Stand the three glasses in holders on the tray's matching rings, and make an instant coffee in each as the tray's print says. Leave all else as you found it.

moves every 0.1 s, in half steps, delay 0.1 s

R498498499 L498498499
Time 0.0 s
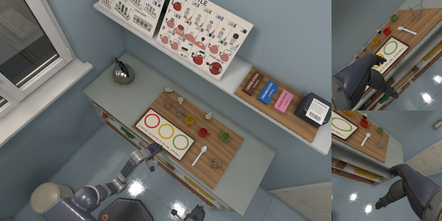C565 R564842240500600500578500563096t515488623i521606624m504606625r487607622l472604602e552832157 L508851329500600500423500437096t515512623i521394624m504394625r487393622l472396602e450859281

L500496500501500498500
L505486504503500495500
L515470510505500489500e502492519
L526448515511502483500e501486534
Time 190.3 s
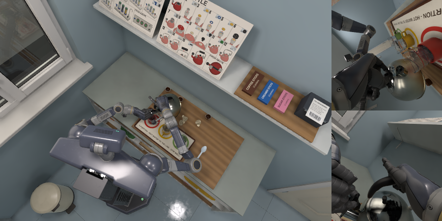C565 R512826420484576563468435569000t566595579i522540566m505540559r488540554l471545558e567832307 L502840404584521550450498586000t515465623i516444624m506455562r490457556l478459551e380854377

R498490495497502496500
R496488494498502495500
R493488492500500491500 L495502496
R491488491500500491500
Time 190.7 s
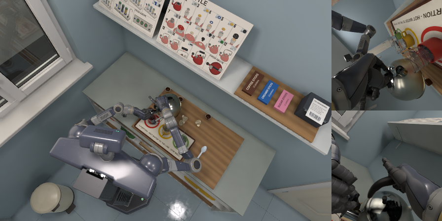C565 R512826420485576564468435569000t566595579i522540566m505540559r488540554l471545558e567832308 L503840404584520550450498586000t515465623i516444624m506455562r490457556l478459551e380854377

hold
hold
hold
hold
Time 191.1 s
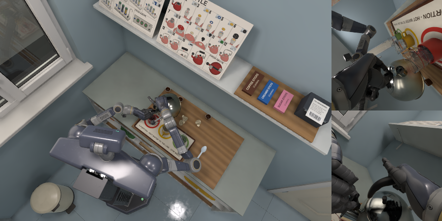C565 R511825420487575565467435568000t567595579i522540566m505540559r488540554l471545558e567833308 L502840404584520550450498586000t515465623i516444624m506455562r490457556l478459551e380854376

R488488492501500489500 L495502497
R477484487503500479500 L489502495
R475484483504500478500 L488504492
R477486484505502480500 L490506493
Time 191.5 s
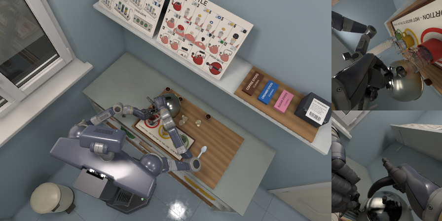C565 R509825419491574567462436567000t567595579i522540566m505540559r488540554l471545558e566833309 L501840404584520550450498586000t515465623i516444624m506455562r490457556l478459551e379854375

R486488489503502486500 L494506495
hold
hold
hold
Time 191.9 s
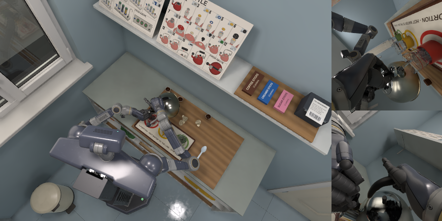C565 R507824418497572570458436564000t567595579i522540566m505540559r488540554l471545558e565835310 L500841403584520550449498586000t515465623i516444624m506455562r490457556l478459551e379855374

hold
hold
hold
hold
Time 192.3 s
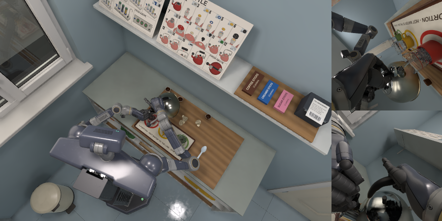C565 R507824418497572570458436564000t567595579i522540566m505540559r488540554l471545558e565835310 L500841403584520550449498586000t515465623i516444624m506455562r490457556l478459551e379855374

hold
hold
hold
hold
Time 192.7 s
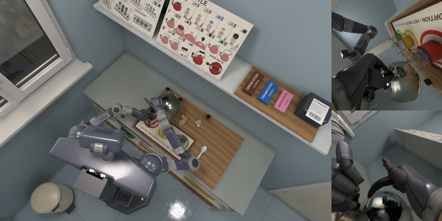C565 R507824418497572570458436564000t567595579i522540566m505540559r488540554l471545558e565835310 L500841403584520550449498586000t515465623i516444624m506455562r490457556l478459551e379855374

hold
hold
hold
hold
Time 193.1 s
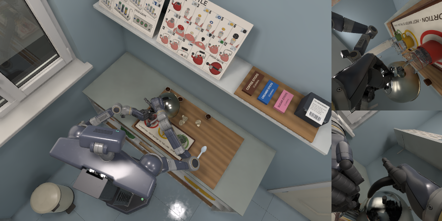C565 R507824418497572570458436564000t567595579i522540566m505540559r488540554l471545558e565835310 L500841403584520550449498586000t515465623i516444624m506455562r490457556l478459551e379855374

hold
hold
R496490494
R496490494498500495500
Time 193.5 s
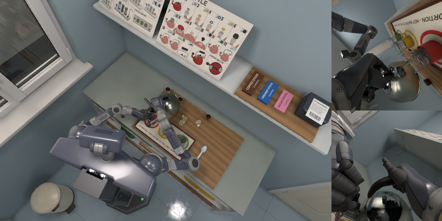C565 R507824418497572570458436564000t567595579i522540566m505540559r488540554l471545558e565835310 L500841403584520550449498586000t515465623i516444624m506455562r490457556l478459551e379855374

L497504496
R496492494
hold
hold
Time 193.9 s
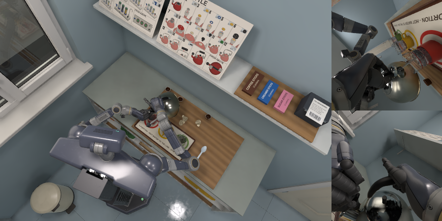C565 R507824418498571570457436564000t567595579i522540566m505540559r488540554l471545558e565835310 L500841403584520550449498586000t515465623i516444624m506455562r490457556l478459551e379855373

hold
hold
hold
R496490494496500494500
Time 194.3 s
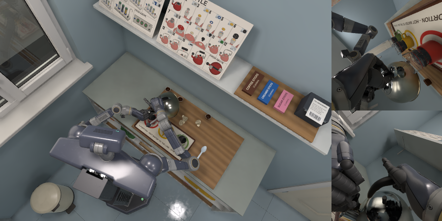C565 R506824418498571570457436564000t567595579i522540566m505540559r488540554l471545558e565835310 L500841403584520550449498586000t515465623i516444624m506455562r490457556l478459551e379855373

hold
hold
hold
hold
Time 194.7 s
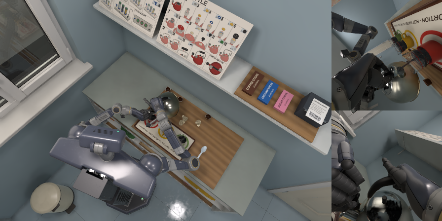C565 R506824418498572570456437564000t567595579i522541566m505540559r488540554l471545558e565835311 L500841403584520550449498586000t515465623i516444624m506455562r490457556l478459551e379855373

R496492494498502495500
R495492493 L497504496
R495492493498500495500
L499504497
